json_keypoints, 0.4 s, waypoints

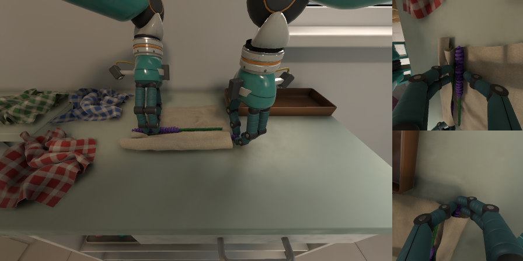R 436 -99 820, 1 0 -100, -93 -38 -1, 2, tips 0 -10 145, 12 6 145, -12 13 147. L 460 101 825, -47 1 -89, 88 -1 -47, 22, tips 0 20 145, 12 -19 147, -12 -19 147. Base. Head 0 42. Camera 192 0 1049, 74 0 -67, 0 -100 0
{"right": {"points": [434.9, -99.4, 939.5, 446.6, -95.1, 819.7, 426.3, -103.4, 819.4], "thumb": [0.0, -9.6, 145.0], "index": [11.5, 5.9, 145.0], "middle": [-11.5, 13.0, 146.8]}, "left": {"points": [516.3, 100.2, 931.5, 478.9, 100.7, 815.5, 442.0, 101.2, 835.0], "thumb": [0.0, 19.8, 145.4], "index": [11.5, -18.9, 147.0], "middle": [-11.5, -19.2, 146.6]}, "base": [0.0, 0.0, 0.000], "head": [-0.002, 0.733]}

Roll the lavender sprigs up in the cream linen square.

{"right": {"points": [434.9, -100.4, 939.5, 451.2, -94.2, 819.7, 421.6, -106.3, 819.4], "thumb": [0.0, -15.1, 144.9], "index": [11.5, 12.2, 145.4], "middle": [-11.5, 16.6, 146.8]}, "left": {"points": [515.8, 100.4, 928.7, 480.1, 101.0, 811.8, 439.0, 101.5, 833.7], "thumb": [0.0, 23.9, 146.3], "index": [11.5, -18.7, 146.7], "middle": [-11.5, -18.8, 146.2]}}
